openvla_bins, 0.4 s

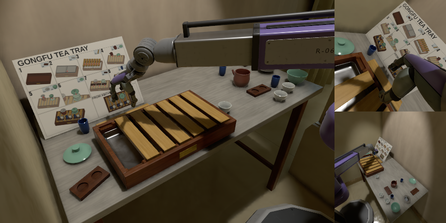R -160 -39 860, 3 82 58, -87 -26 42, 69, tips 15 6 122, 24 89 123, 7 89 123, -9 31 79, -18 32 70. Base. Camera 575, -3 -82 -58

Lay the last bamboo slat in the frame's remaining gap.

119 113 150 129 173 162 188 128 128 128 128 128 128 128 128 128 128 128 128 128 128 128 128 128 128
